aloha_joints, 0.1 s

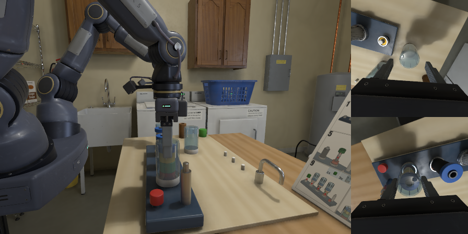R joints -10 22 -12 112 -21 48 29, 412 -234 132, 0 0 -100, 26 96 0, 57. L joints -25 35 -15 97 -13 54 26, 473 128 145, 0 -1 -100, -9 100 -1, 78. Torso joints 572. Base. Camera 315 -646 280, 27 95 -17, 96 -27 0
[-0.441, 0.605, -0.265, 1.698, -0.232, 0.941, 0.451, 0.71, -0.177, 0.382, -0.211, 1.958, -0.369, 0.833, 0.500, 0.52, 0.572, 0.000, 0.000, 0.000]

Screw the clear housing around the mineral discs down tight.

[-0.441, 0.605, -0.265, 1.699, -0.232, 0.941, 0.451, 0.71, -0.271, 0.391, -0.326, 1.962, -0.312, 0.817, 0.982, 0.47, 0.572, 0.000, 0.000, 0.000]
